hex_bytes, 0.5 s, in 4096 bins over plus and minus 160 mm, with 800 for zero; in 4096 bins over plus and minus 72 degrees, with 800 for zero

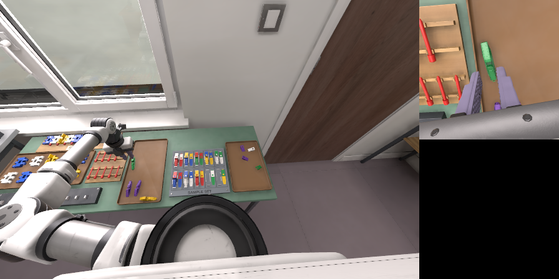R -405 649 387, -1 100 -1, 97 1 23, 23. Base. Camera 720, 0 79 61, 100 0 0

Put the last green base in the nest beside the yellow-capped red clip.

7FE7F68E580C8027FBCB8800800800
